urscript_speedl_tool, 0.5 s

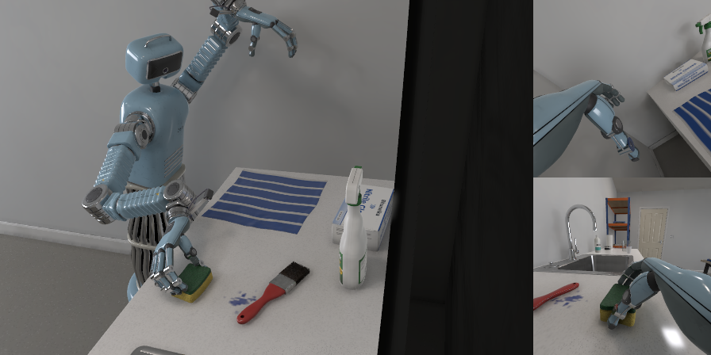R -239 725 843, 53 75 -40, -39 -21 -90, 83, tips 16 37 128, 25 135 127, 6 137 127, -11 135 122, -28 135 107. L -16 375 1489, 0 100 0, -95 0 32, 108, tips 16 -23 126, 25 -155 127, 6 -155 127, -11 -156 122, -28 -156 103. Camera 758, -4 49 87, 100 8 0

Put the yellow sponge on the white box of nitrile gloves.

speedl(in_tool([0.000, 0.001, 0.000, 0.00, 0.00, 0.00]), a=5) # right
rq_move(129) # right
set_thumb([0.001, 0.012, -0.002]) # right
set_index([0.000, -0.009, 0.000]) # right
set_middle([0.000, -0.009, 0.000]) # right
set_ring([0.000, 0.000, 0.002]) # right
set_little([0.000, -0.010, 0.000]) # right
speedl(in_tool([0.000, 0.000, 0.000, 0.00, 0.00, 0.00]), a=5) # left
rq_move(0) # left
set_thumb([0.000, 0.000, 0.000]) # left
set_index([0.000, 0.000, 0.000]) # left
set_middle([0.000, 0.000, 0.000]) # left
set_ring([0.000, 0.000, 0.000]) # left
set_little([0.000, 0.000, 0.000]) # left
